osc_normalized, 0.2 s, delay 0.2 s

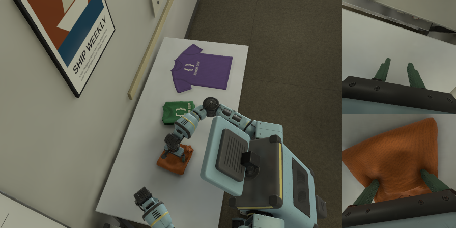R 579 -153 22, 1 1 -100, 94 -33 0, 106. L 649 191 97, 1 -4 -100, 100 -1 2, 43. Base. Camera 298 553 1638, 19 -52 -83, -98 -19 -10

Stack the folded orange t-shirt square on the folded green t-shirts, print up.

[-0.008, -0.019, -0.005, 0.008, 0.006, -0.122, -0.93, 0.000, 0.000, 0.000, 0.000, 0.000, 0.000, 0.22, 0.000, 0.000, 0.000]
